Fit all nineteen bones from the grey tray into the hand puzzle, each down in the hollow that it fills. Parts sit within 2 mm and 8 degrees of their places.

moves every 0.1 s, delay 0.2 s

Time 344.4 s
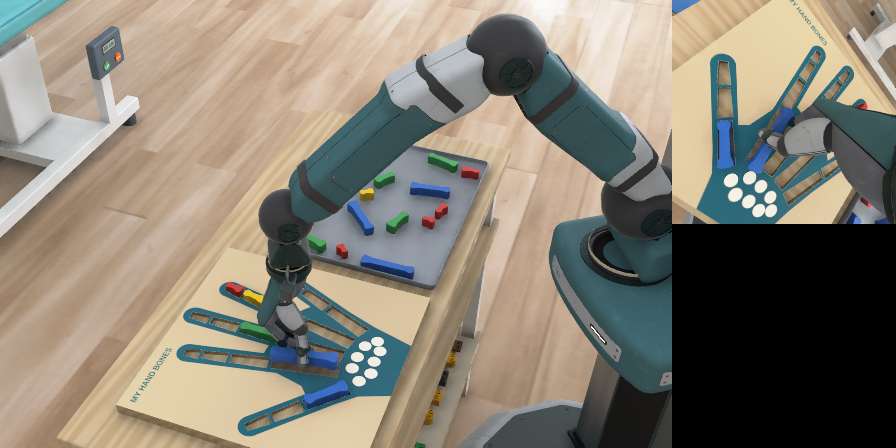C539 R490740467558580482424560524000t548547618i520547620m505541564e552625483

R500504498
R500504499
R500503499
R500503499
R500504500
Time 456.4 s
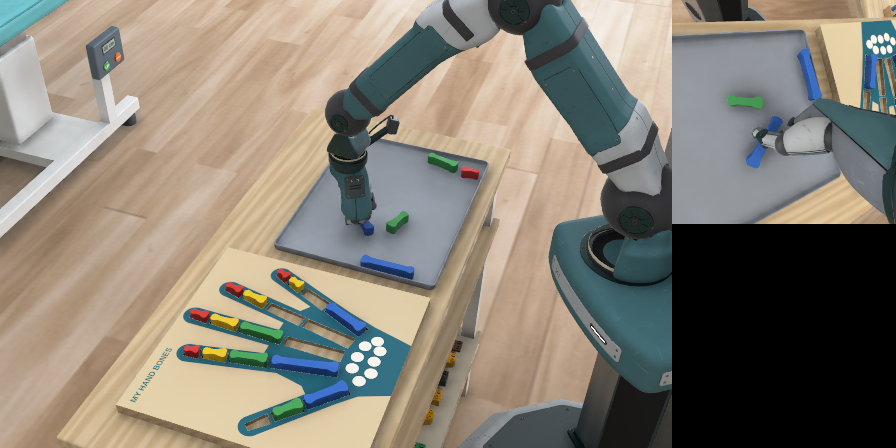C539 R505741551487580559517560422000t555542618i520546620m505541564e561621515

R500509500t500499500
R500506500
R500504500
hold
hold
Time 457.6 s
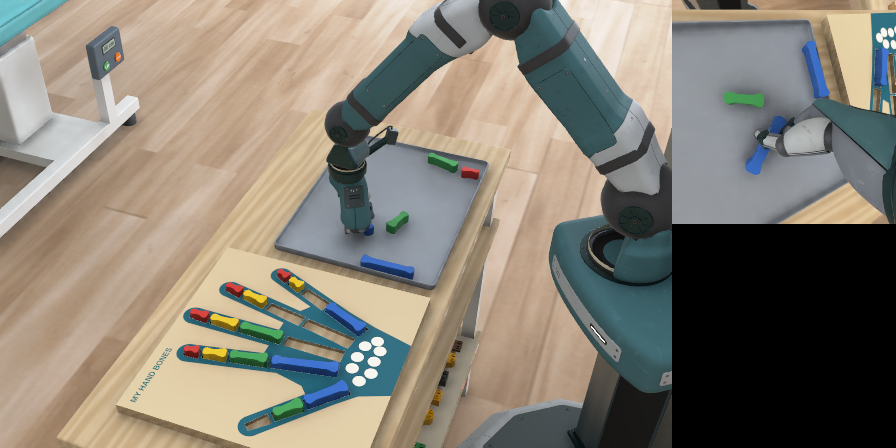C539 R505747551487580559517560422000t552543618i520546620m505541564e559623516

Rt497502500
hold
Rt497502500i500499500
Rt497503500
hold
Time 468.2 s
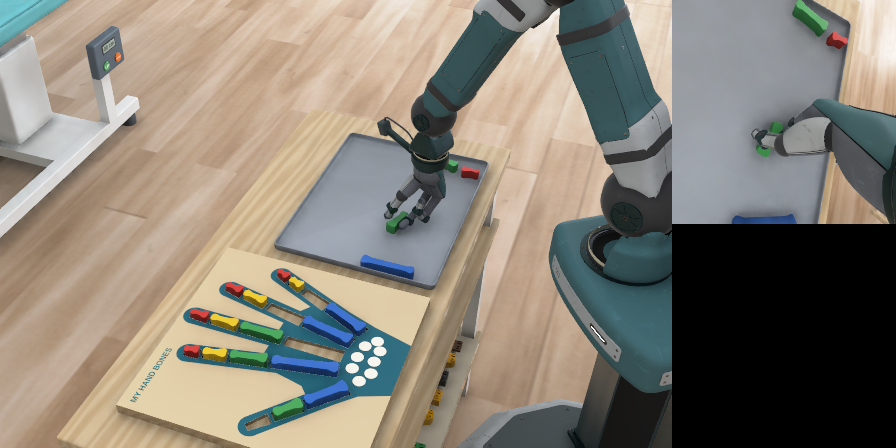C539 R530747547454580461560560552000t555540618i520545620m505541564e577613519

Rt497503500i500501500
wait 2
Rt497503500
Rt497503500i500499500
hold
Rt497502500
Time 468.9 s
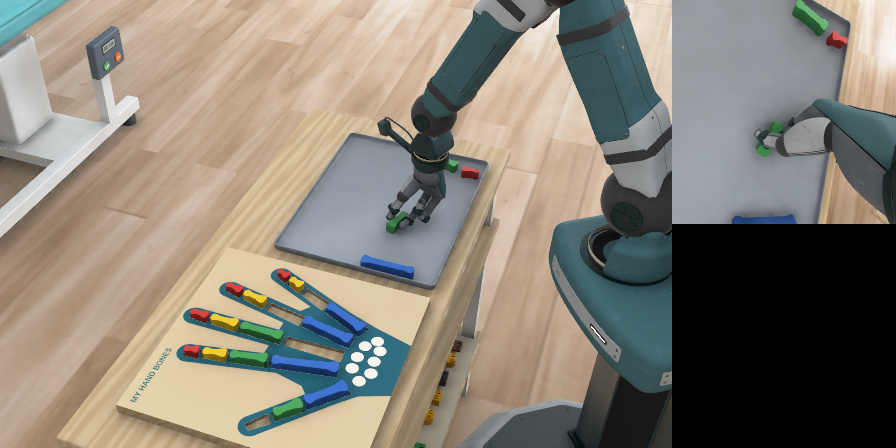C539 R530747547454580461560560552000t551544618i520546620m505541564e577613519

Rt497502500
Rt497502500i500501500
Rt497503500
hold
hold
hold
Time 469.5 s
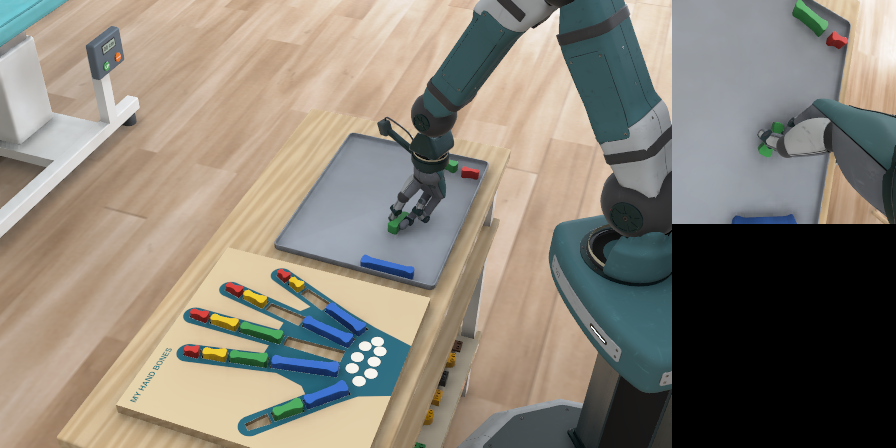C539 R530746547454580461560560552000t548546618i520545620m505541564e577613519

R500499500
R500495500
R500489500
R500482500
R500480500
R500487500
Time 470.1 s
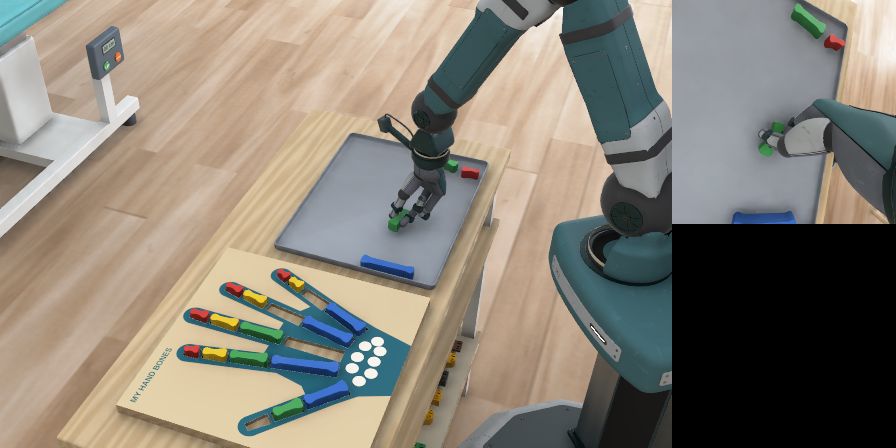C539 R530744547454580461560560552000t547547618i520546620m505541564e578612517

hold
hold
R500500500
R500499500
R497494497500497500500
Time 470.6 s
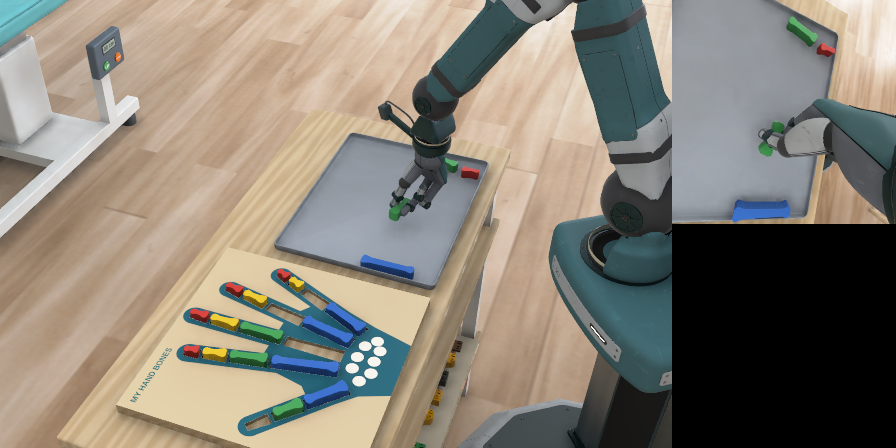C539 R530738547454580461560560552000t547547618i520546620m505541564e582610514

R494490493500493500500
R490492487500488500500
R485497481500482500500
R478500474500475500500
R473500468500469500500
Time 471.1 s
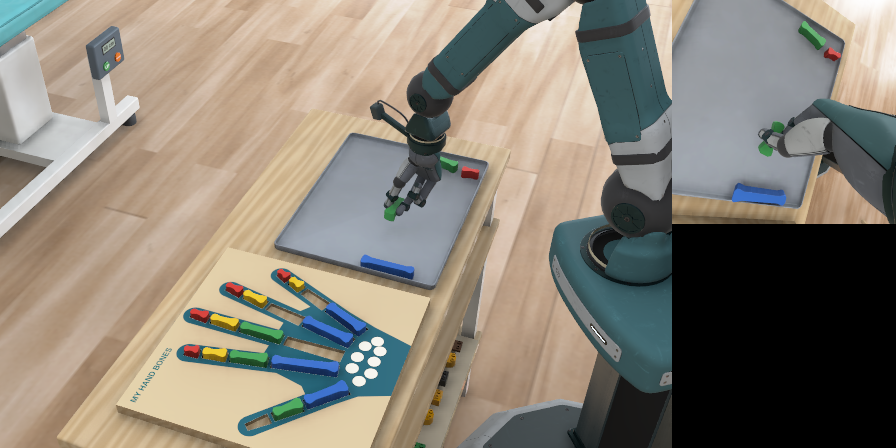C539 R527735542460580455553560560000t547547618i520547620m505541564e582609512

R470500466500466500500
R470500466500466500500
R469500466500467500500
R468501465500467500500
R467503465500467500500
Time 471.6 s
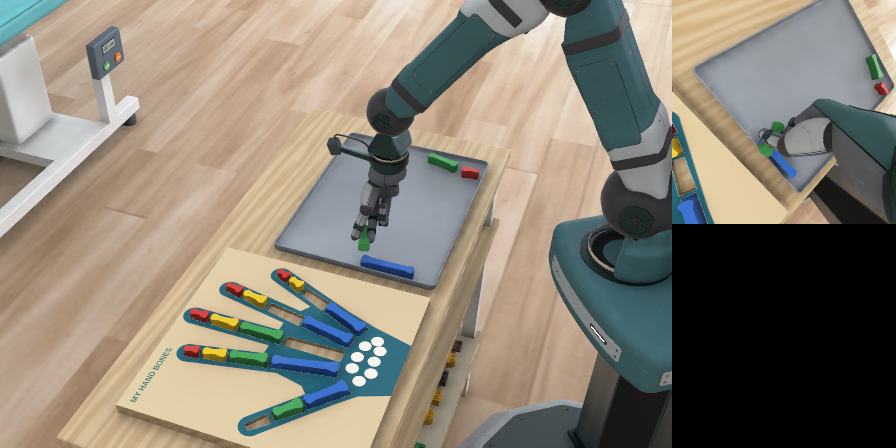C539 R513735524493580440510560579000t547547618i520547620m505541564e575611508

R468504466500467501500
R472504470500472501500
R478504476500478501500
R485503485500485501500
R491502491500491500500
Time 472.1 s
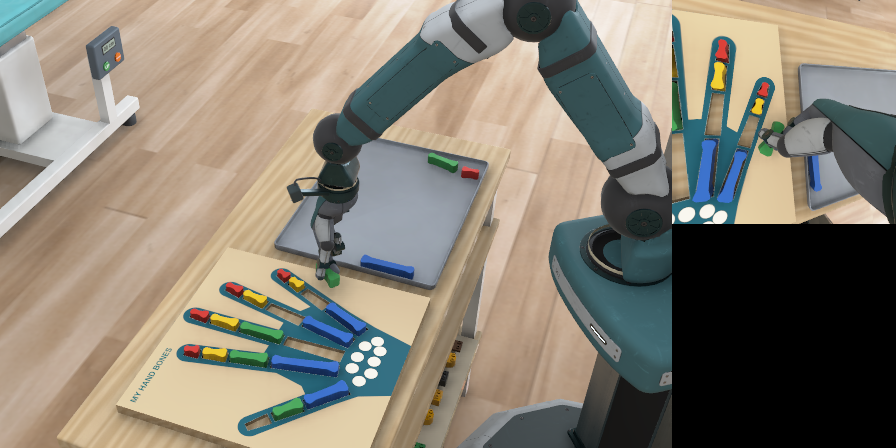C539 R499737506527580446465560572000t547547618i520547620m505541564e563617502

R494502494500495500500
R496502496500497500500
R498503497
R499503499500499501500
R499502499
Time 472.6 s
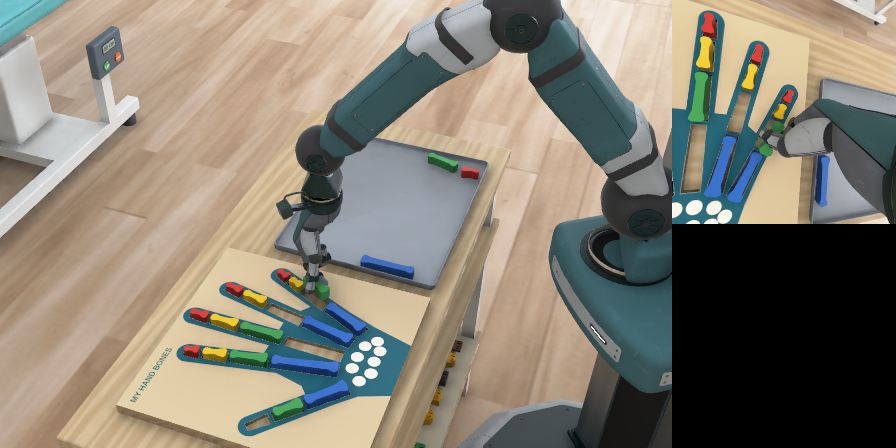C539 R495739501534580450455560566000t547547618i520547620m505541564e558620500

R499501500
R500501500
hold
R500500500
hold
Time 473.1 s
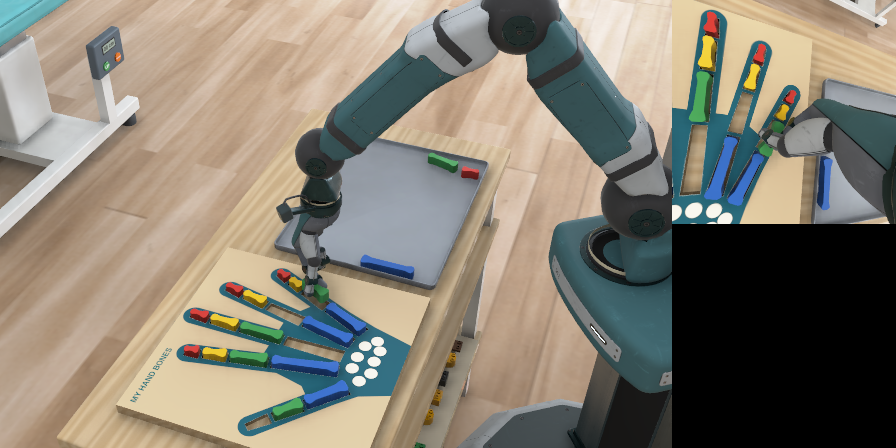C539 R495740501534580451454560566000t547547618i520547620m505541564e558620500

hold
R500501502
R501501504500499500500
R500502502
R500503499
R500504498
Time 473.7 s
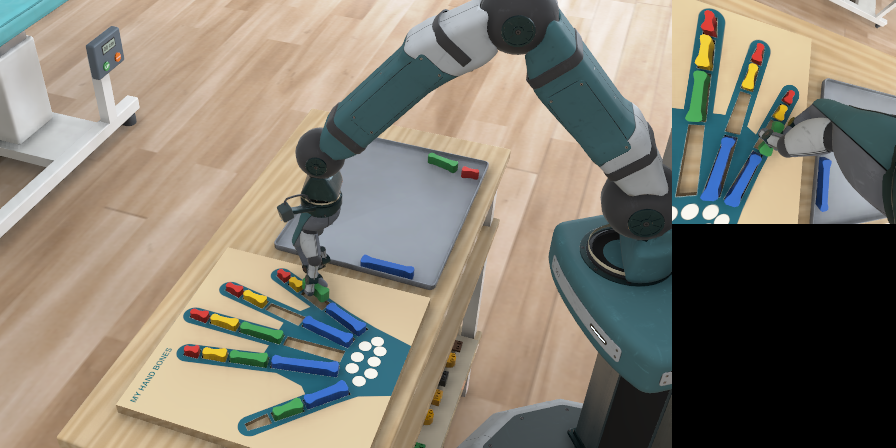C539 R495740502534580451454560565000t547547618i520547620m505541564e558620500

R500504498
R499503499
R500503499
R500504500
R500505500
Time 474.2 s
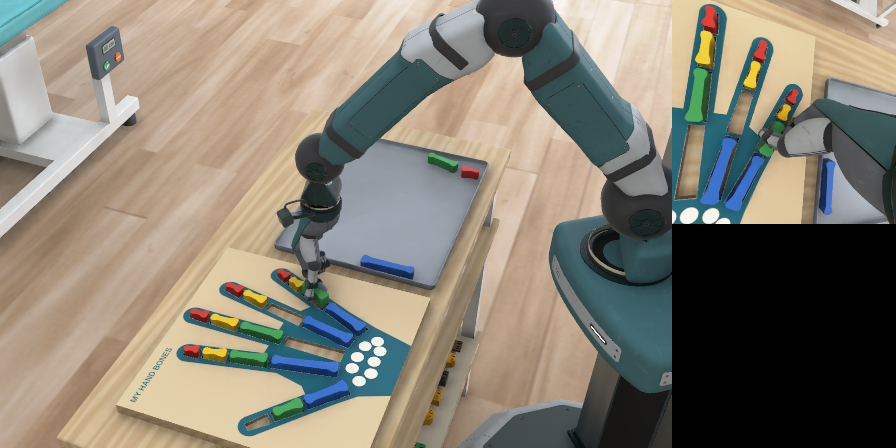C539 R495742501534580451454560565000t547547618i520547620m505541564e556621500

R500505500
R500504500
R500502500
hold
hold
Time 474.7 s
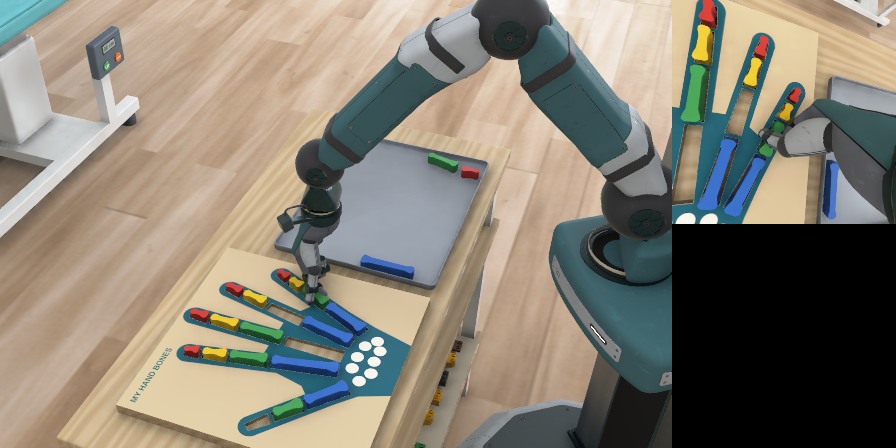C539 R495744501534580451454560565000t547547618i520546620m505541564e555622500

Rt514487500i500498499
Rt516480500i500497498
Rt516478499i500497498
Rt509498497i500499500
Rt501508498i500501501
Rt497512498
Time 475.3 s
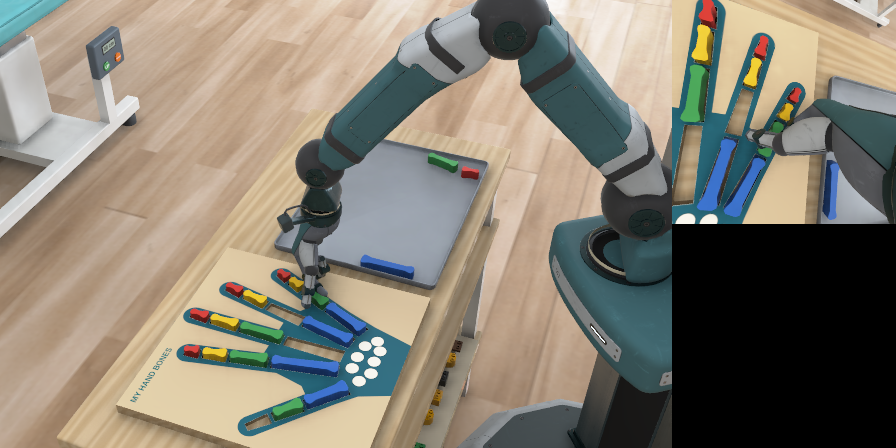C539 R495744501534580451454560565000t562531618i520544618m505541564e555622500

hold
Rt498504500
hold
hold
hold
hold
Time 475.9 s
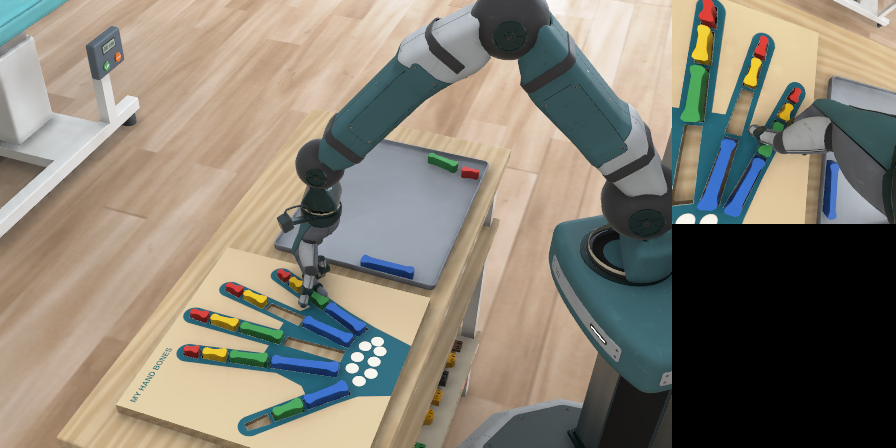C539 R495744501534580451454560565000t562540616i520545619m505541564e555622500

R501494500
R502488501
R505484505500503500500t498500500
R509483509500508499500t496501501
R517488516500515499500t495501501
R525495523500522500500t496500501
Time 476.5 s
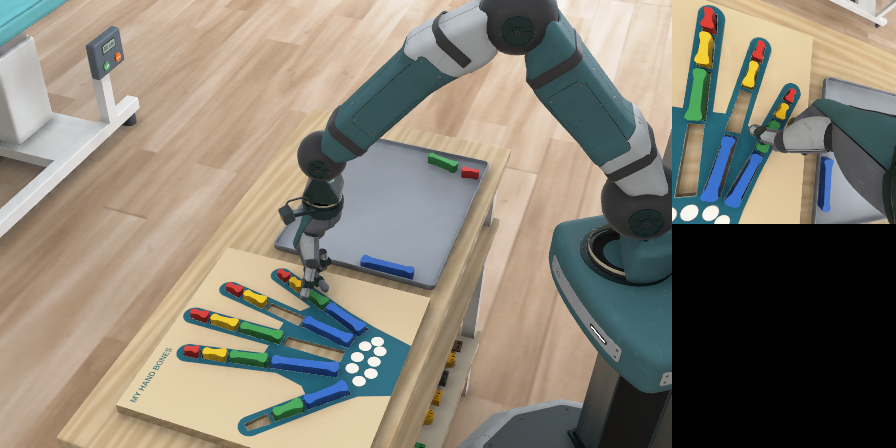C539 R496740502533580450455560566000t561541616i520545619m505541564e558620501

R534499532500531500500t497500501
R541500538500537500500
R544500540500540500500
R543500540500541500500
R542500540500541499500
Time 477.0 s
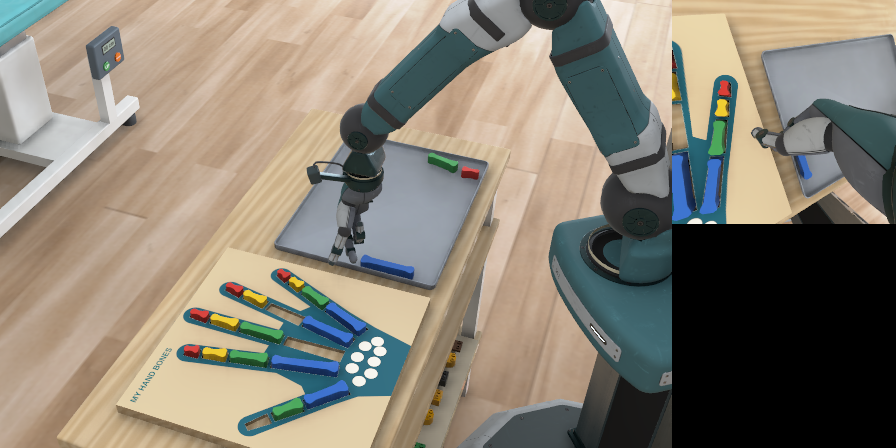C539 R510737516506580440491560579000t556541618i520545619m505541564e570613505

R541501540499540499500
R539501540500540500500
R538500540500541500500
R537500540500541500500
R536500541500541500500
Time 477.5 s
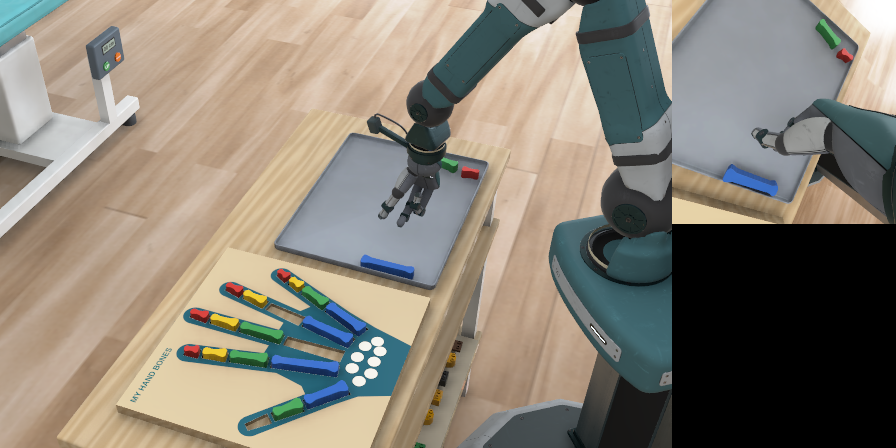C539 R530737540463580453549560563000t555541618i520545619m505541564e583609511

R534500541500541500500
R533501542500541500500
R533504544500541500500
R532507544500539500500
R527508538500534500500
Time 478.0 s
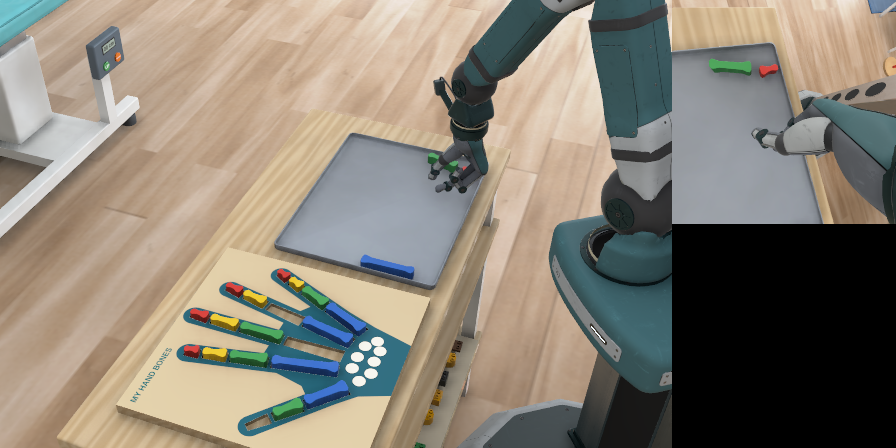C539 R548737564440580492579560511000t555541618i520545619m505541564e590608517

R521507530500527500500
R513506521500519500500
R508505513500511500500
R504503506500505500500
hold
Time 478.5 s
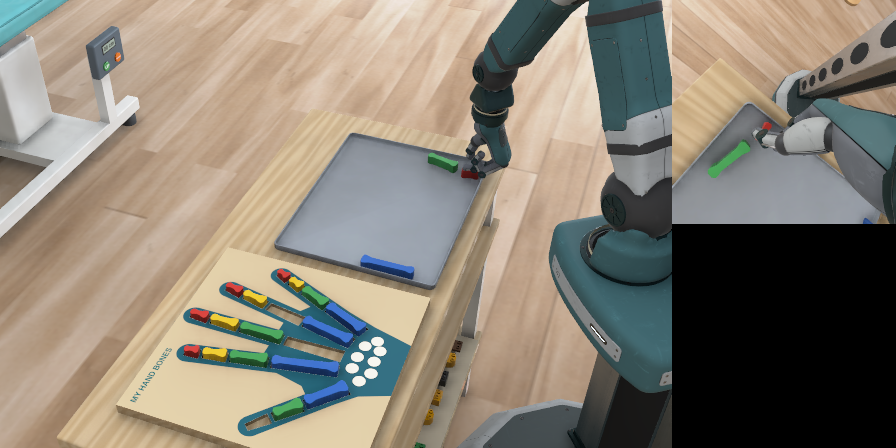C539 R561740583445580525572560466000t555541618i520545619m505541564e592612527

hold
hold
hold
R500505500t500499500
R499510500
R499511500
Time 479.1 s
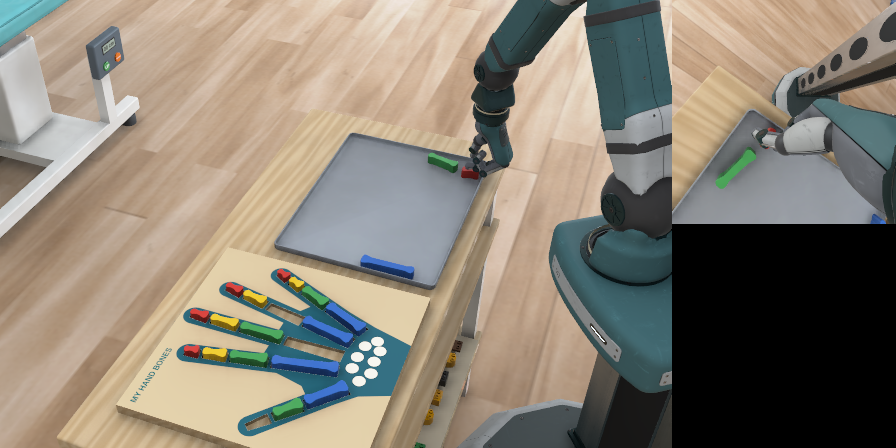C539 R562741585447580528571560463000t555541618i520545619m505541564e592612528

R500509500t500499500
R500507499t500499500
R500504500
hold
hold
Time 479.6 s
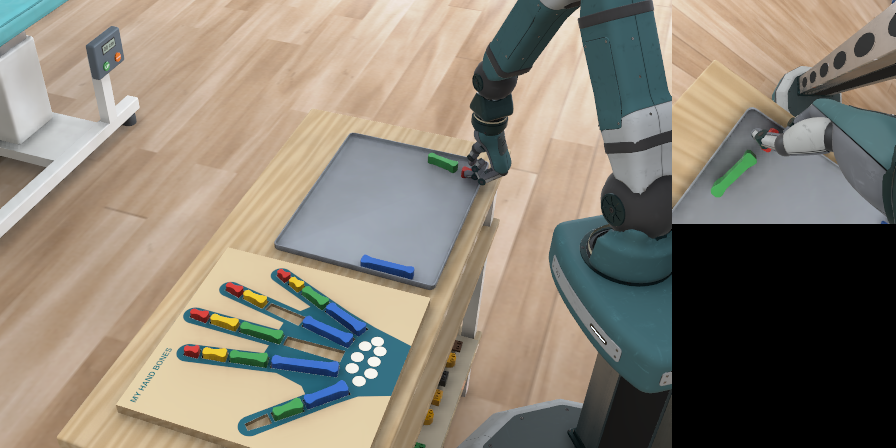C539 R562746585447580528571560463000t555540618i520545619m505541564e590615532

hold
Rt497503500
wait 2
Rt497503500
Rt497503500
Rt497503500
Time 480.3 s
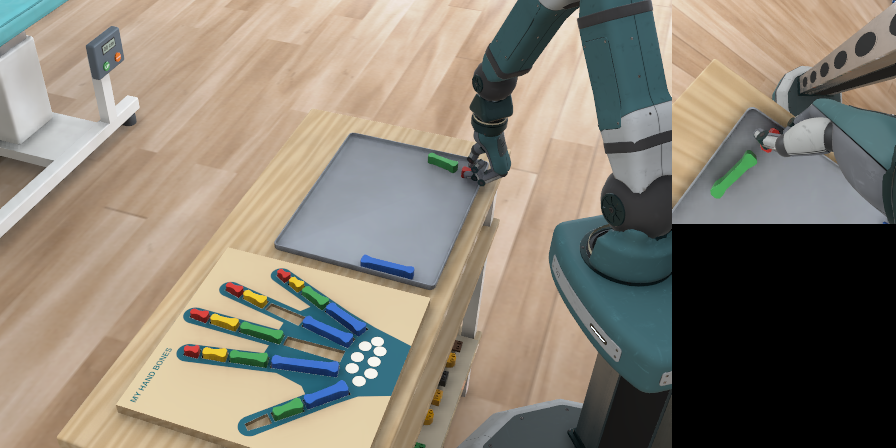C539 R562746585447580528571560463000t552542618i520545619m505541564e590615532

Rt497502500
hold
Rt497501500
Rt497502500
Rt497502500
Rt497503500
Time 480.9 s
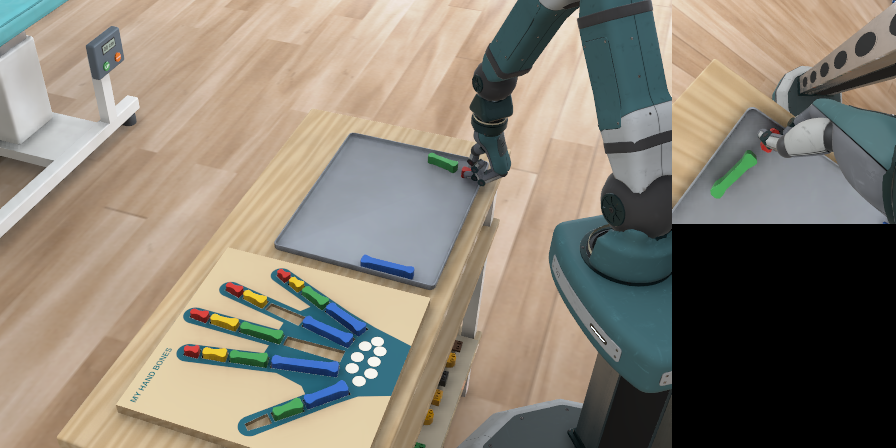C539 R562746585447580528571560463000t547546618i520545619m505541564e590615532

Ri500501501
Rt497503500
hold
R500495500
R500489500t499502500
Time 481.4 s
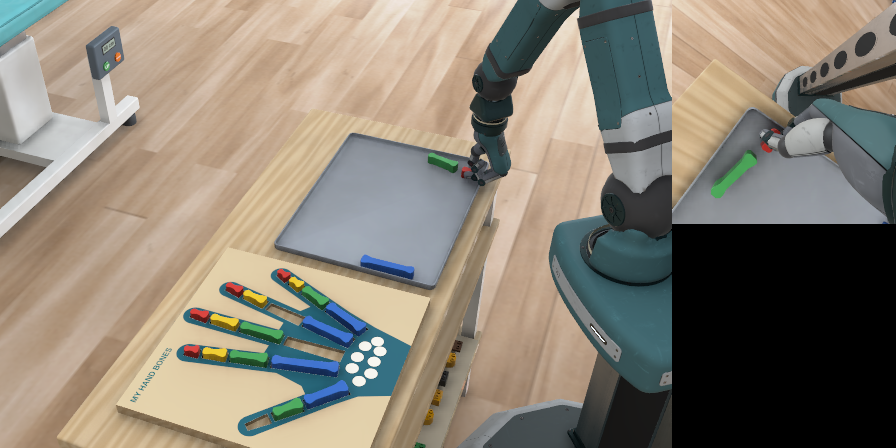C539 R562746585447580528571560463000t545547619i520545620m505541564e590615532

R500482500i500499499
R500480499
R500487500
hold
hold
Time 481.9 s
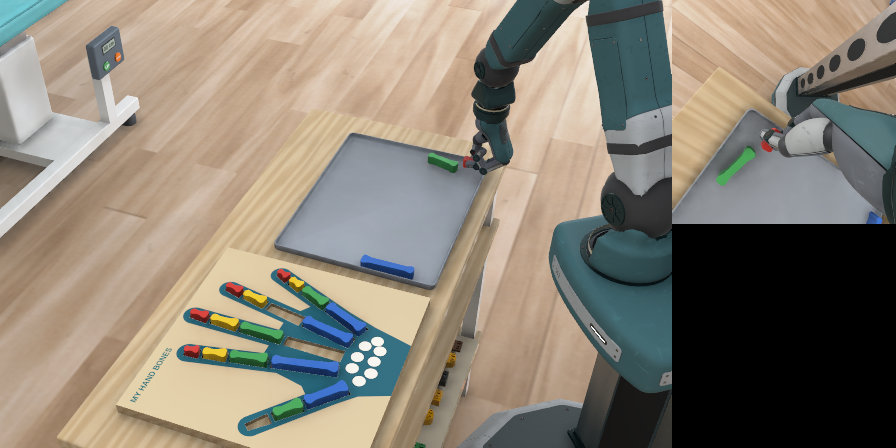C539 R562739585447580528571560463000t545548619i520546620m505541564e592612527

R500500500
R500498499
R498493496500497500500
R495489490500492500500
R491492481500486500500
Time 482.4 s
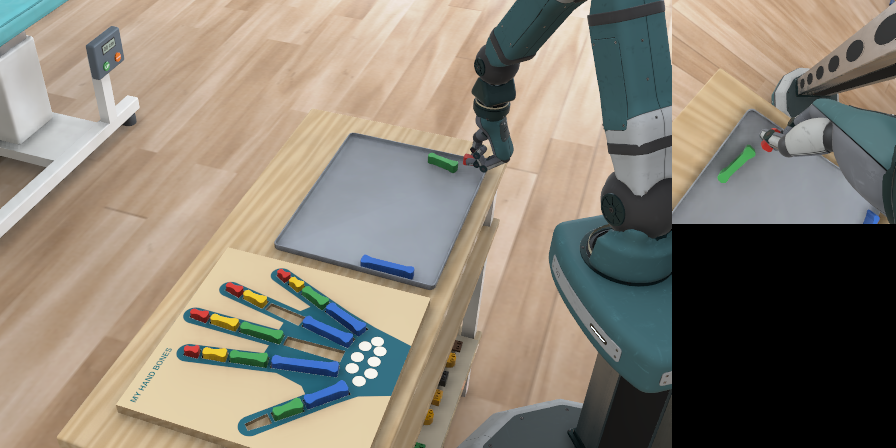C539 R562738585446580527571560464000t545548619i520546620m505541564e593611526

R486498473500480500500
R480500464500471500500
R476500457500465500500
R475499454500462500500
R474499454500462500500
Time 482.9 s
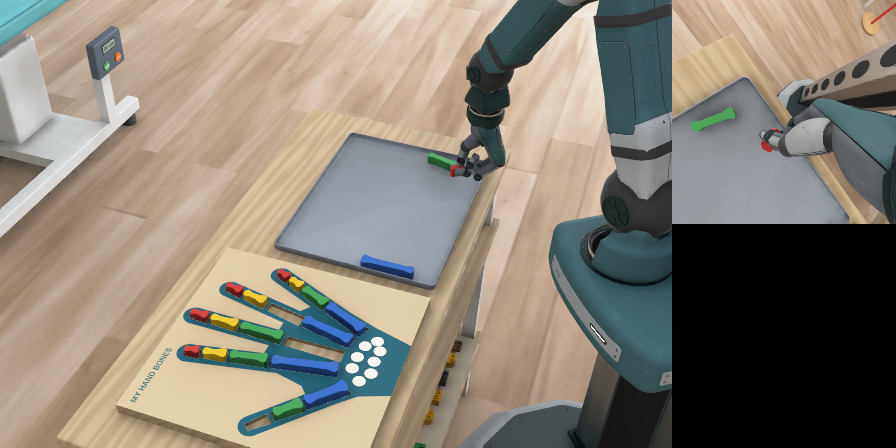C539 R554735569440580505580560493000t545548619i520546620m505541564e593608518

R473500454500462500500
R473500455500462500500
R472500456500461500500
R471500457500462500500
R469500457500462500500
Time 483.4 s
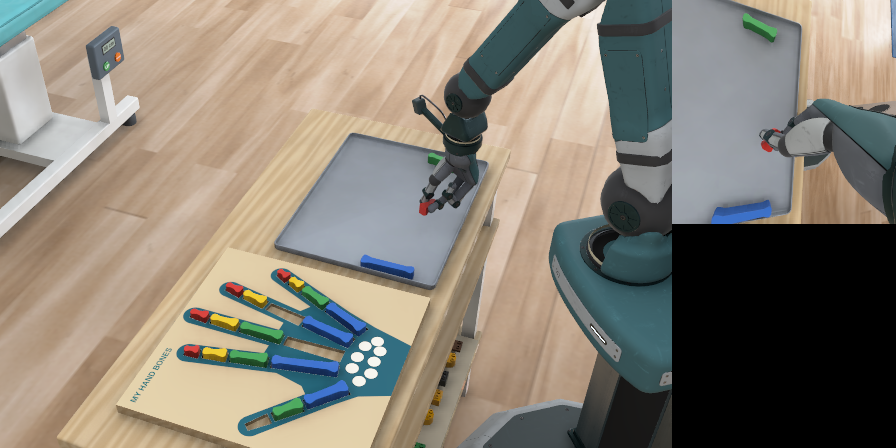C539 R541735542451580465564560547000t545548619i520546620m505541564e591606509

R468500457500462500500
R468500457500462500500
R466499457500462500500
R465499457500462500500
R465500456500462500500
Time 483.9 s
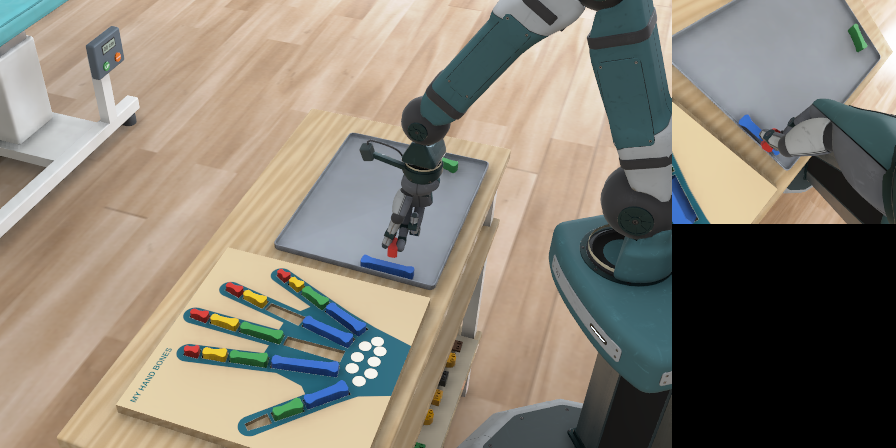C539 R526735517487580441517560578000t545548619i520546620m505541564e584607504

R464500456500462500500
R463500456500463501500
R462500454500463501500
R461500453500462501500
R461500452500462501500
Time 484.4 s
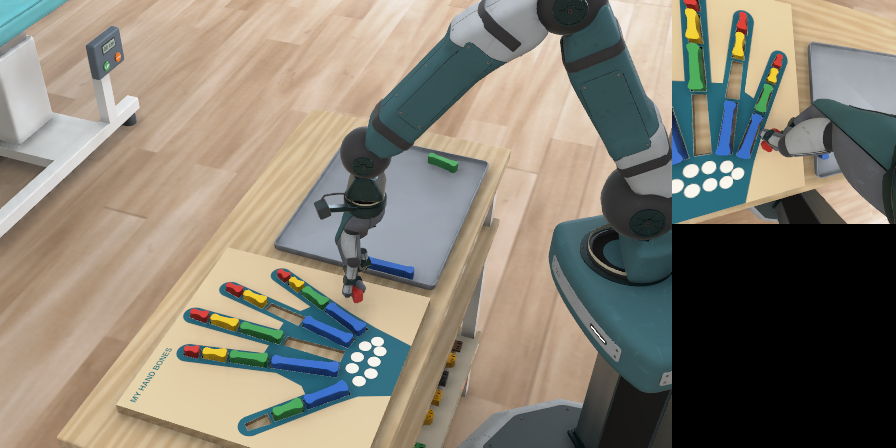C539 R509735493529580447462560570000t545548619i520546620m505541564e571612497

R461500452500462500500
R461500451500463500500
R460501449500463501500
R460503448500462501500
R462504449500463501500
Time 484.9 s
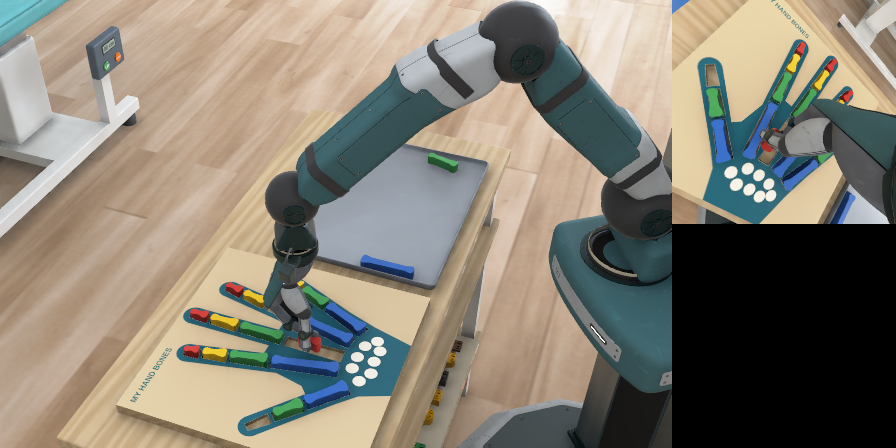C539 R490735467557579480425561527000t545548619i520546620m505541564e555622485

R468505456500469501500
R475505465500476501500
R483504477500484501500
R490503486500490500500
R495502491500494500500
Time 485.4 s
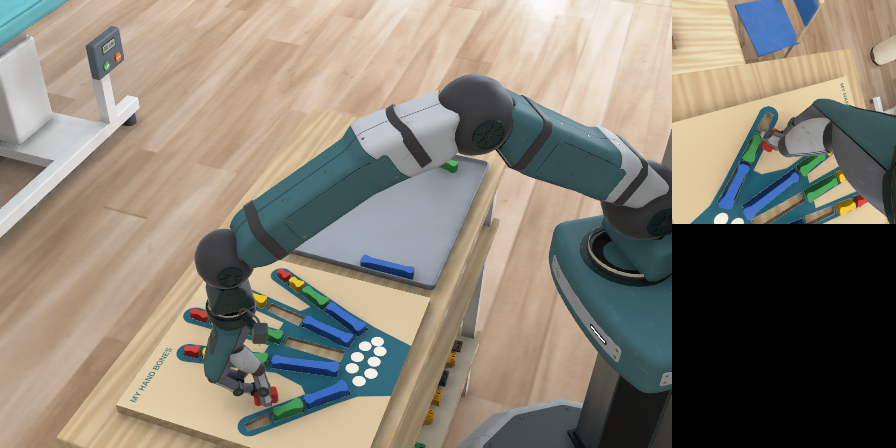C539 R473737445559580514422560482000t545548619i520546620m505541564e542640471

R496502493500496501500
R498503496
R499503498500499500500
R499503499
hold
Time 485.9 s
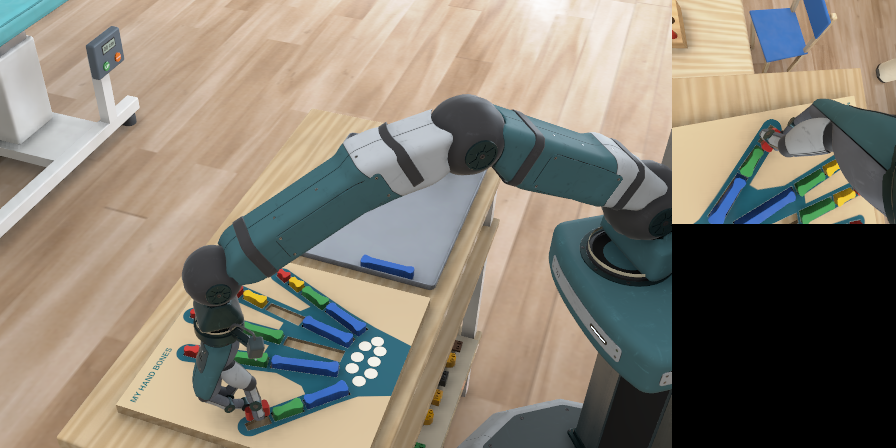C539 R471739441557580519424560474000t545548619i520546620m505541564e540645468

hold
R500500500
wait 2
R500501501500499500500
R500502502
R500503501500499500500
R500503499
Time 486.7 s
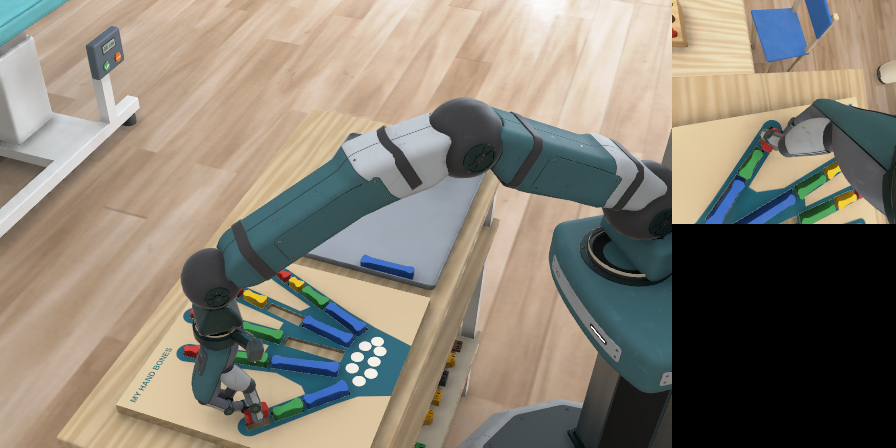C539 R471740441557580520425560474000t545548619i520546620m505541564e539646468

R500503498
R500504498
R501504499
R501503500
R500504500
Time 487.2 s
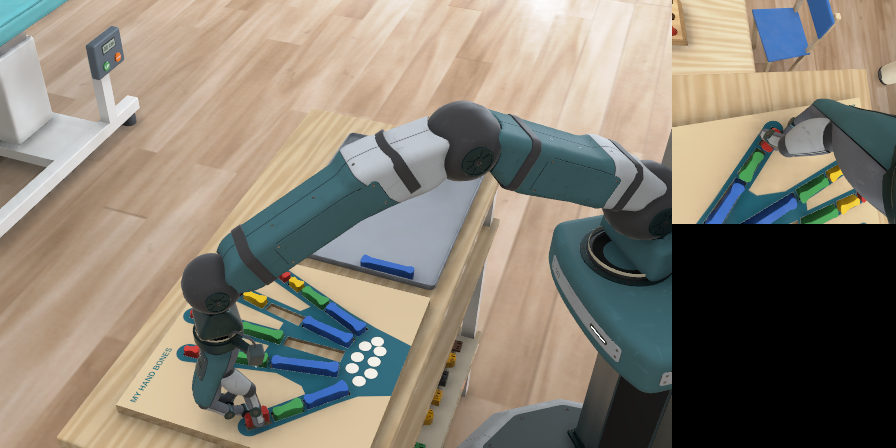C539 R471742441557580520425560473000t545548619i520546620m505541564e539647468

R500505500
R500505500
R500504500
hold
hold
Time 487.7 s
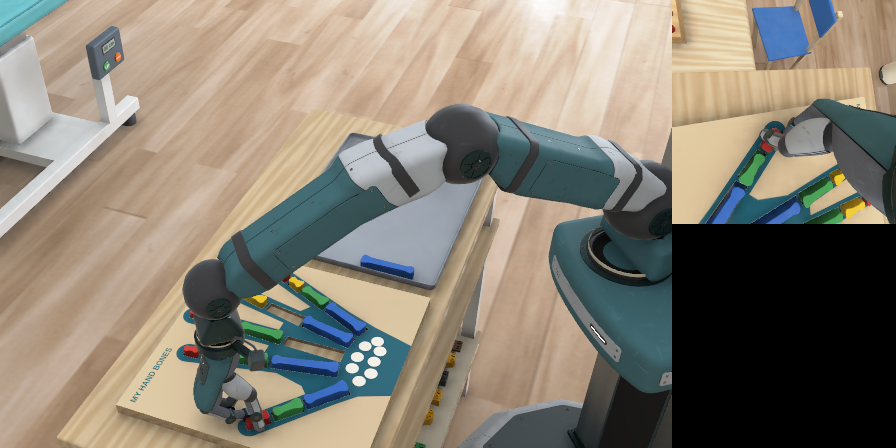C539 R471744441557580520425560473000t545548619i520546620m505541564e538648467

hold
Rt501486503i500499499
Rt503480504i500498499
Rt503475504i500498499
Rt503482502
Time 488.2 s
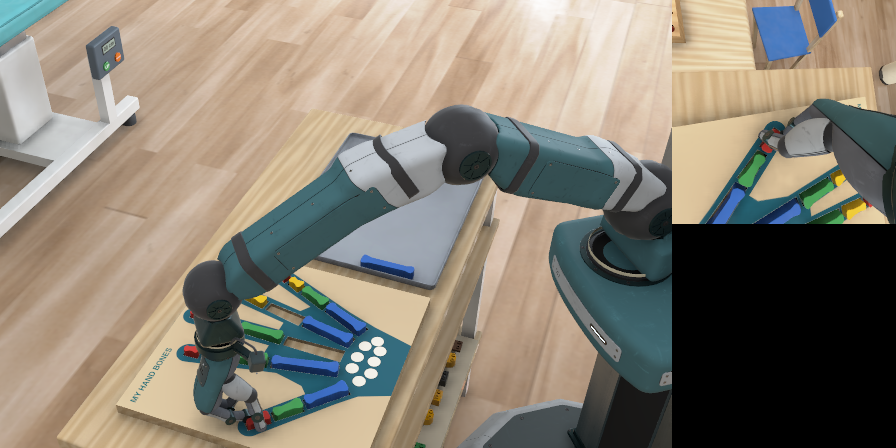C539 R471744440557580520425560473000t546543620i520545619m505541564e538648467

Rt502501499
Rt505514496i500501501
Rt506517496
Rt505512497
Rt502506498
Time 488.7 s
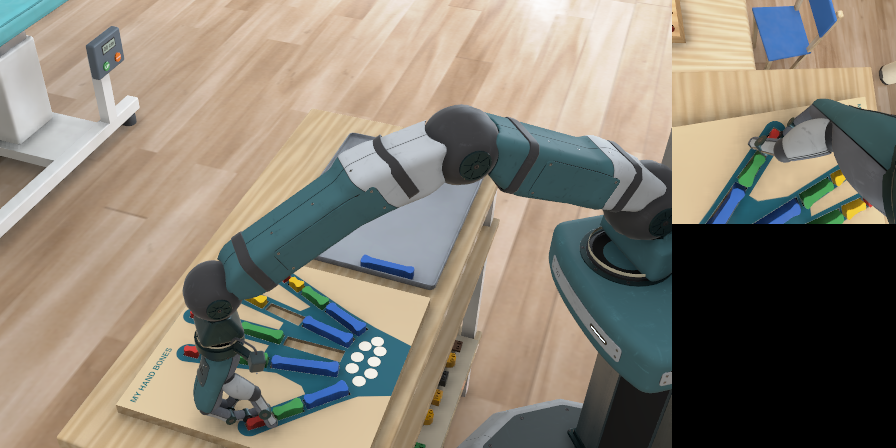C539 R471744440557580520425560473000t552533621i521544619m505541564e538648467

hold
hold
R500494501
R500488502
R502484504500497500500
R505484507500492500500
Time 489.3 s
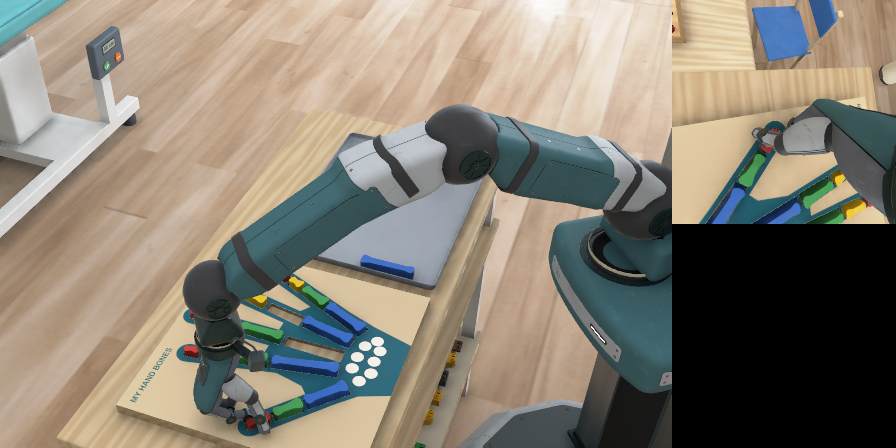C539 R471743441557580520425560473000t555542618i521545620m505541564e538647468

R509489514500485500500
R514496522500479500500
R521500530500470500500
R526500535500464500500
R530499537500461500500
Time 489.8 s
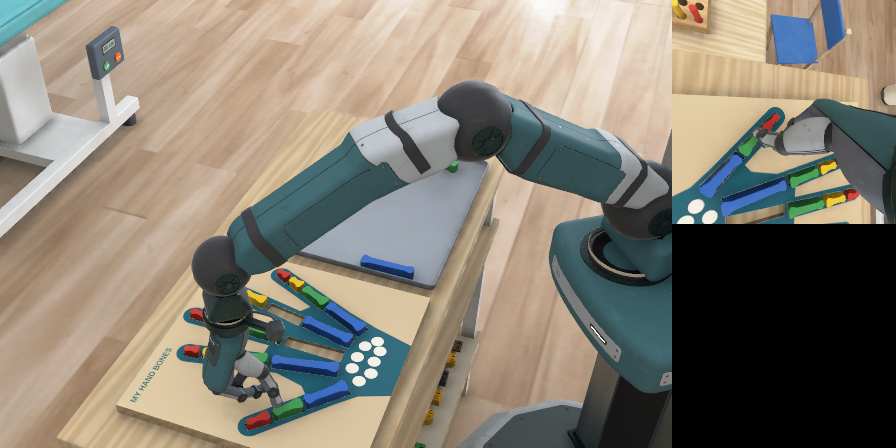C539 R475737447551580532432560458000t555541618i521545620m505541564e542640471

R532499539500460499500
R533500539500461499500
R534500540500461499500
R535499541500460499500
R536499543500460499500
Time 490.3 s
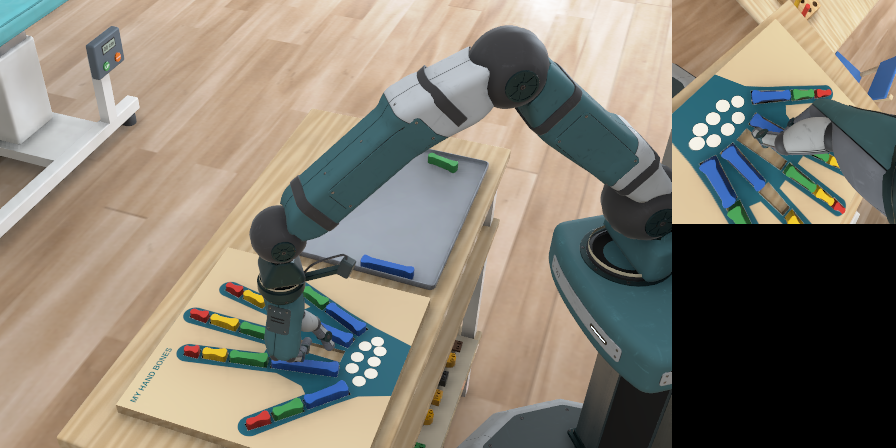C539 R489737469517580558477560423000t555541618i521545620m505541564e553625479

R537500544500461499500
R538501545500461500500
R538503546500461500500
R538506547500462499500
R532507541500467499500
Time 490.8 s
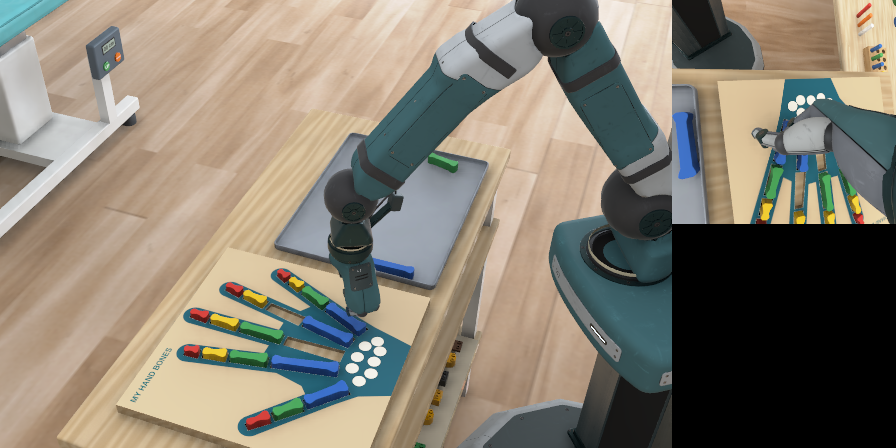C539 R507737493472580554535560429000t555541618i520545620m505541564e568613489

R525507533500474499500
R516506522500483499500
R509504513500490500500
R504502506500496500500
hold
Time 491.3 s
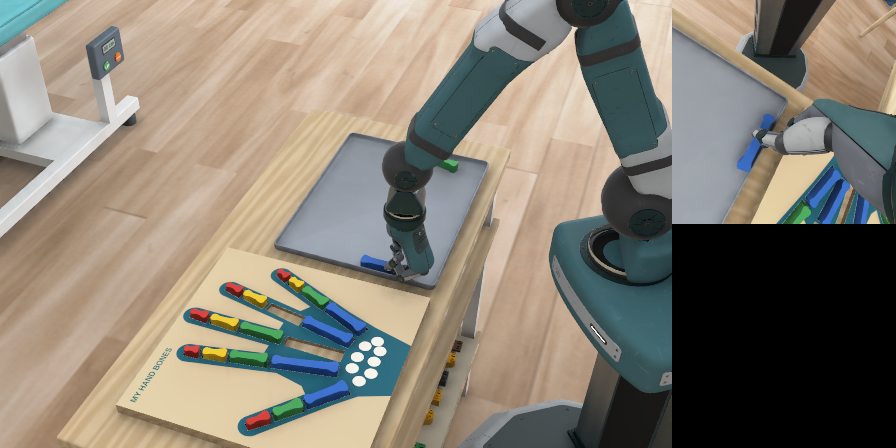C539 R521741512449580531568560458000t555541618i521545620m505541564e576609497

hold
hold
hold
R500505501t500499500
R500510502
R500510502500499500500
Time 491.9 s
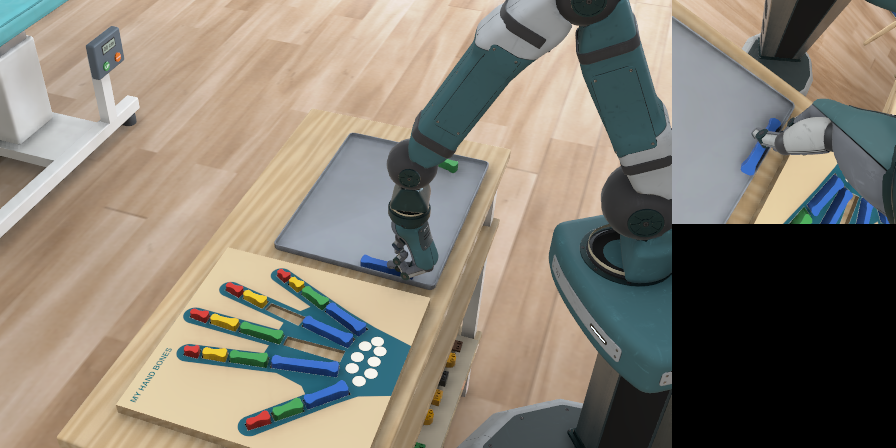C539 R522741514448580530569560461000t555541618i521545620m505541564e577609498

R501507502500497500500t500499500
R502504502500496500500t500499500
R502502502500495500500
R502501503500494500500
R502501503500495500500i500501500
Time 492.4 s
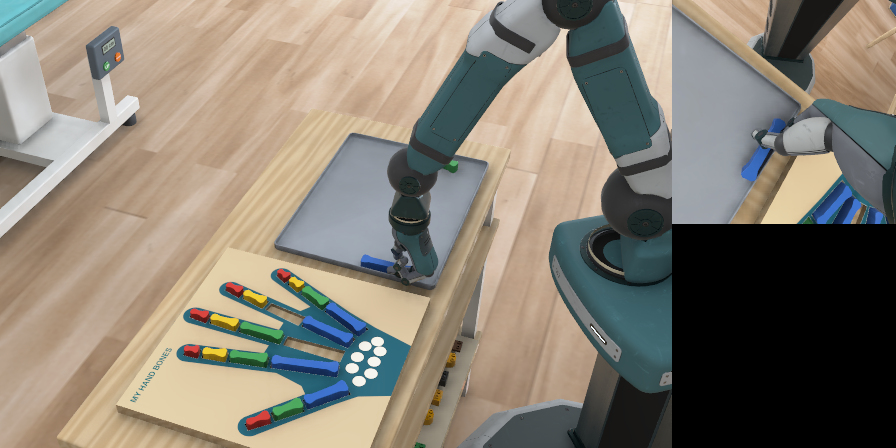C539 R522746515447580528571560463000t555540618i520545620m505541564e573611499

R501503503500496500500
R501503502
R501502502
R501500502
hold
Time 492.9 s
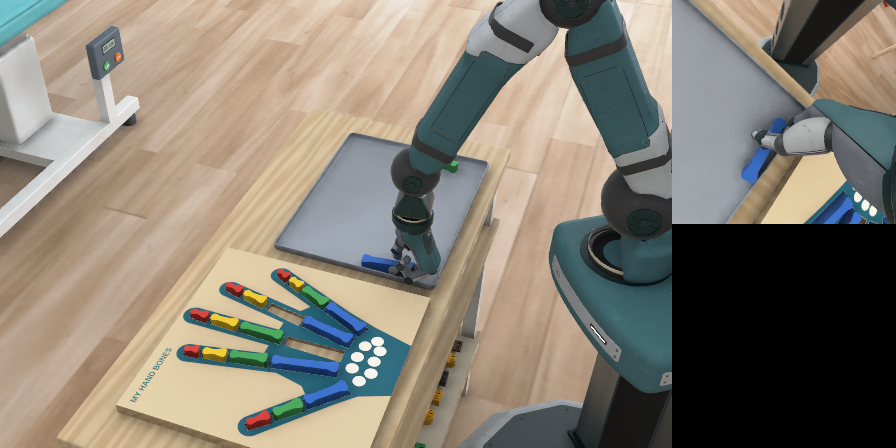C539 R523747516445580523574560469000t555540618i520545620m505541564e573611500

hold
hold
Rt497503500
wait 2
Rt497503500
Rt497503500
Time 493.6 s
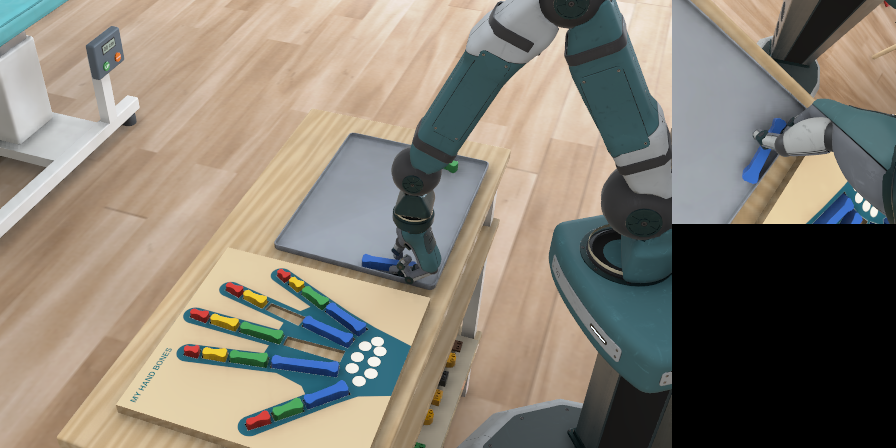C539 R523747516445580523574560469000t553541618i520545620m505541564e573611500

hold
Rt497502500
Rt497503500
hold
Rt497503500
Ri500499500
hold
Rt498502500
hold
R500500500
R500495500
R500488500
